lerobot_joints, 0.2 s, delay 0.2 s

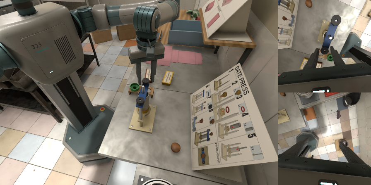R joints -13 132 30 105 -47 90 -149, 468 -392 1242, 0 0 -100, 0 -100 0, 128. L joints 96 39 -78 117 -79 101 -138, 513 164 1046, 0 0 -100, -62 -79 0, 48. Torso joints 678. Base. Camera 774 -206 1473, -42 51 -75, 80 61 -3
{"right_j1.pos": -12.6, "right_j2.pos": 132.3, "right_j3.pos": 30.2, "right_j4.pos": 104.9, "right_j5.pos": -47.2, "right_j6.pos": 89.9, "right_j7.pos": -148.8, "right_grip.pos": 100, "left_j1.pos": 95.5, "left_j2.pos": 38.9, "left_j3.pos": -78.4, "left_j4.pos": 117.4, "left_j5.pos": -79.1, "left_j6.pos": 101.1, "left_j7.pos": -137.9, "left_grip.pos": 37, "t1.pos": 678.4, "forward.pos": 0.0, "left.pos": 0.0, "turn_left.pos": 0.0}

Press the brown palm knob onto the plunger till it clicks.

{"right_j1.pos": -12.6, "right_j2.pos": 132.3, "right_j3.pos": 30.2, "right_j4.pos": 104.8, "right_j5.pos": -47.2, "right_j6.pos": 89.9, "right_j7.pos": -148.9, "right_grip.pos": 100, "left_j1.pos": 102.5, "left_j2.pos": 35.5, "left_j3.pos": -81.4, "left_j4.pos": 107.0, "left_j5.pos": -75.3, "left_j6.pos": 101.9, "left_j7.pos": -137.0, "left_grip.pos": 37, "t1.pos": 678.2, "forward.pos": -0.1, "left.pos": 0.0, "turn_left.pos": 0.0}
